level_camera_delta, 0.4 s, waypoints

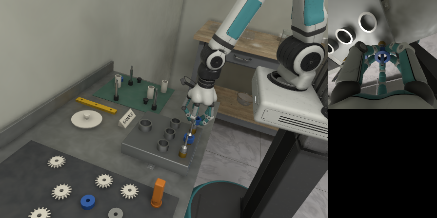R 203 524 764, 0 100 0, 99 0 -16, 33, tips 0 -23 146, 23 -7 146, 15 20 146, -15 21 146, -23 -7 146. Base. Camera 638, 8 54 84, 99 -15 0

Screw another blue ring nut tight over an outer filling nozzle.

R499501500500501500486t500521488i471508482m484476482r516475482l527511482 B500501500
